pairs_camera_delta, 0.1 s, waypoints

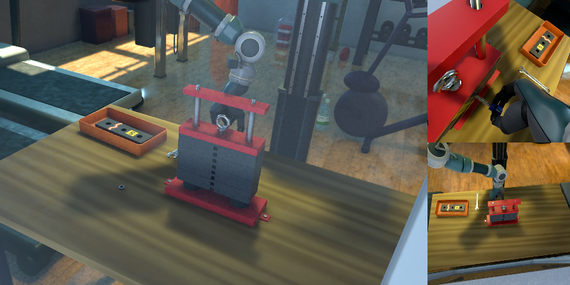R 51 -14 962, 31 95 10, -87 23 44, 16, tips 15 32 124, 23 62 125, 6 64 125, -10 43 56, -22 42 51. Base. Camera 1395, 7 -87 -49

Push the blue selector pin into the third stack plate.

position x=-3 y=+3 z=-6 rotation rx=+0.3 ry=+0.6 rz=+0.0 grip=-14 thumb thumb_x=+2 thumb_y=+20 thumb_z=-7 index index_x=-1 index_y=-9 index_z=-3 middle middle_x=+0 middle_y=-10 middle_z=-4 ring ring_x=+0 ring_y=-1 ring_z=+0 little little_x=+1 little_y=-1 little_z=+0 | base forward=+0 left=+0 turn_left=+0.0
